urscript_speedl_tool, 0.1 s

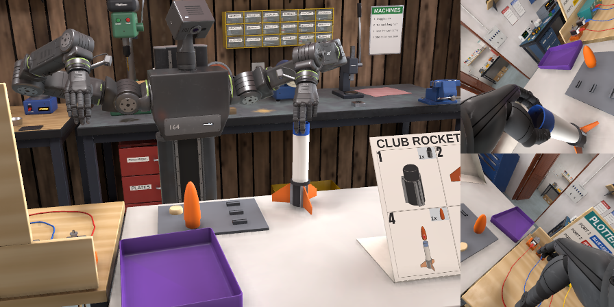R -379 246 1188, 0 100 0, 22 0 -98, 81, tips 13 -10 103, 18 89 104, 3 90 105, -11 90 102, -24 88 86. L 177 302 1215, 1 100 0, 21 0 98, 34, tips 12 -15 104, 20 -61 105, 4 -62 105, -9 -35 48, -18 -34 44. Base. Camera 533, -1 29 96, 100 3 0

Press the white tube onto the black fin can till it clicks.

speedl(in_tool([0.000, 0.000, 0.000, 0.00, 0.00, 0.00]), a=5) # right
rq_move(0) # right
set_thumb([0.000, 0.000, 0.000]) # right
set_index([0.000, 0.000, 0.000]) # right
set_middle([0.000, 0.000, 0.000]) # right
set_ring([0.000, 0.000, 0.000]) # right
set_little([0.000, 0.000, 0.000]) # right
speedl(in_tool([0.000, 0.000, 0.020, 0.00, 0.00, 0.00]), a=5) # left
rq_move(194) # left
set_thumb([0.000, 0.000, 0.000]) # left
set_index([0.000, 0.000, 0.000]) # left
set_middle([0.000, 0.000, 0.000]) # left
set_ring([0.000, 0.000, 0.000]) # left
set_little([0.000, 0.000, 0.000]) # left
set_base([0.000, 0.000, 0.00])
